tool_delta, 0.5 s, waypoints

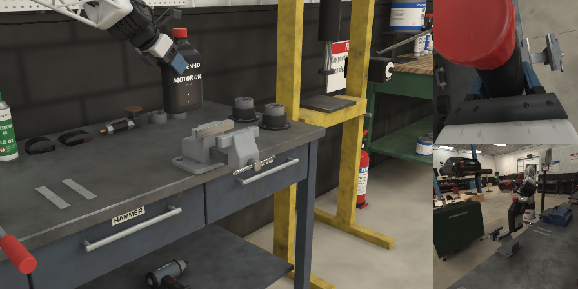R -122 168 1164, 52 71 48, 68 0 -73, 57. Camera 460, -1 32 95, 100 2 0

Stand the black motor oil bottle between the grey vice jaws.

R520616539500501500490
